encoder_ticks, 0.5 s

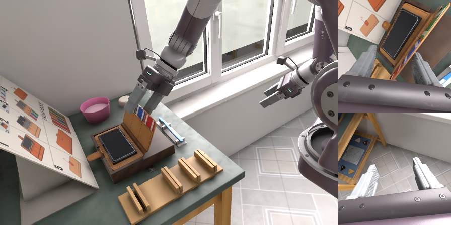R joints 9 46 36 107 148 53 -8, 462 -158 -10, 62 33 -71, 48 -88 1, 69. L joints 0 22 51 67 119 -53 62, 509 343 142, 10 70 -71, 33 -70 -64, 70. Torso joints 703. Base. Camera -34 528 499, 74 -38 -56, -53 -84 -12
2154,2573,2463,3267,3728,2647,1952,69,2046,2301,2629,2805,3397,1450,2753,70,703,0,0,2048

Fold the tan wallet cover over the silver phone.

2153,2572,2463,3268,3729,2648,1952,70,2172,2223,2643,2854,3432,1643,2748,70,703,0,0,2048
